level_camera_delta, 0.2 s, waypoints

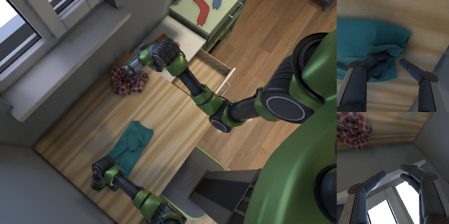R -142 795 440, -76 64 -9, -24 -41 -88, 30, tips 0 -24 146, 12 23 147, -12 23 147. L -282 1130 -33, 0 100 0, -54 0 -84, 28, tips 0 23 145, 12 -22 147, -12 -22 146. Base. Camera 1918, 3 96 28, 100 -3 0

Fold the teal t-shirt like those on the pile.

R500500500500500500499t500500500i500501499m500500500 L500503500500500500501t500500499i500500500m500499500 B500500500
